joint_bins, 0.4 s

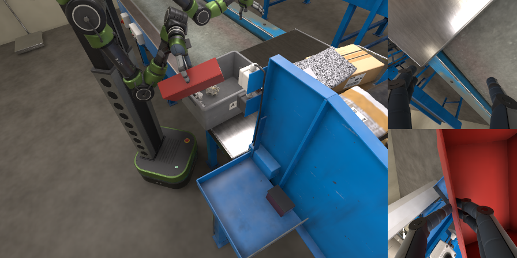R joints -33 7 142 85 107 48, 414 -232 371, 38 -52 -77, -8 81 -58, 0, tips 0 -7 144, 12 6 146, -12 8 146. L joints 41 36 75 -30 -112 -45, 531 686 178, 33 34 -88, -94 6 -33, 126, tips 0 75 145, 12 -74 147, -12 -74 147. Torso joints 769. Camera 677 -814 888, -26 55 -79, 95 30 -10

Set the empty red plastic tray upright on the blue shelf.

200 134 117 202 111 86 0 128 128 128 128 128 128 128 128 128 128 128 128 128 128 128 255 128 128 128 128 128 128 128 128 128 128
